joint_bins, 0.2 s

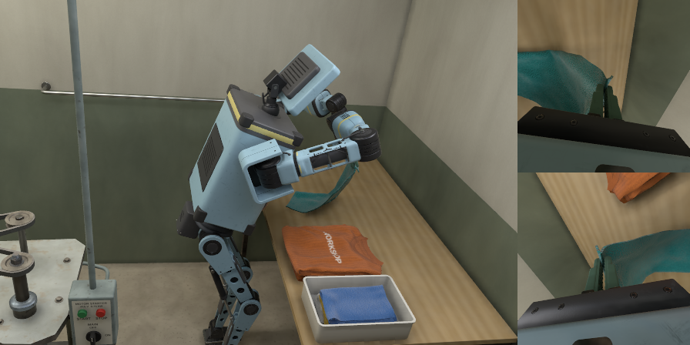R joints 133 12 -99 108 82 -91 22, 468 -18 1101, 49 -15 -86, -82 25 -51, 6. L joints 100 46 -63 114 70 -89 -47, 536 187 1103, 49 -17 -86, 81 -28 51, 4. Torso joints 461. Base. Camera -372 -1667 1981, 22 85 -47, 97 -20 11

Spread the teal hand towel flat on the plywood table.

133 130 131 129 123 126 119 17 132 129 132 134 123 124 139 0 130 128 128 128
